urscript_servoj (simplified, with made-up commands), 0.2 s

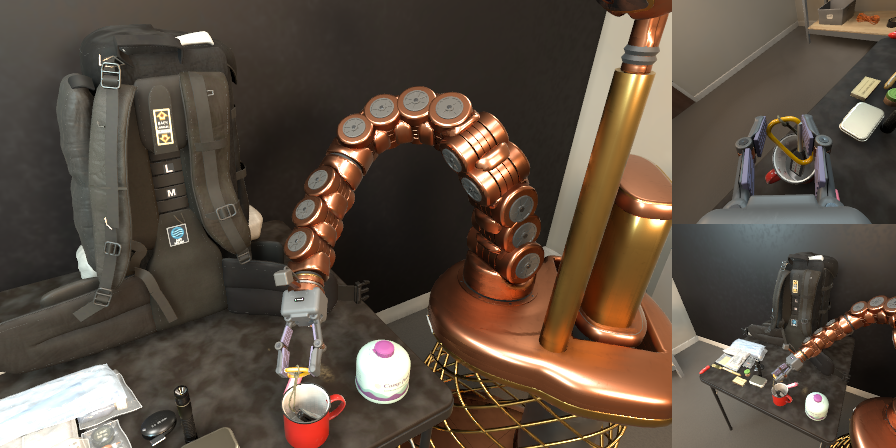R joints -38 10 33 29 21 10 76, 390 432 892, -18 88 -44, 96 7 -25, 44. Torso joints 495. Camera 186 970 1487, 22 -84 -49, -97 -25 0
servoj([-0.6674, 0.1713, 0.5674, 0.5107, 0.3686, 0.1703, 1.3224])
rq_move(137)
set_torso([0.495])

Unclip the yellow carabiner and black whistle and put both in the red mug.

servoj([-0.6778, 0.1822, 0.5442, 0.4955, 0.3605, 0.2051, 1.3155])
rq_move(163)
